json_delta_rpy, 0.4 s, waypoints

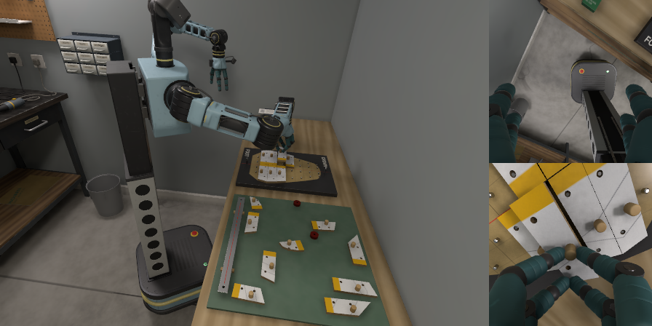R 539 -134 81, 12 6 -99, -49 87 0, 9, tips 19 -12 131, 19 13 132, -19 5 131, -19 -8 131. L 342 229 293, 0 0 -100, 0 -100 0, 112, tips 19 66 131, 19 -66 131, -19 -66 131, -19 66 131. Base. Camera -98 -1049 678, 36 76 -54, 91 -40 5

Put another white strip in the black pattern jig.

{"right": {"position": {"x": -0.3, "y": -1.1, "z": -3.5}, "rotation": {"roll": 0.1, "pitch": 0.2, "yaw": 0.3}, "grip": 0.00, "thumb": {"thumb_x": 0.0, "thumb_y": 4.0, "thumb_z": -1.8}, "index": {"index_x": 0.0, "index_y": -6.4, "index_z": -2.1}, "middle": {"middle_x": 0.0, "middle_y": -4.1, "middle_z": -1.9}, "ring": {"ring_x": 0.0, "ring_y": 3.7, "ring_z": -2.2}}, "left": {"position": {"x": 0.2, "y": 0.1, "z": -0.1}, "rotation": {"roll": 0.1, "pitch": 0.0, "yaw": 0.0}}, "base": {"forward": -0.1, "left": -0.1, "turn_left": 0.0}}
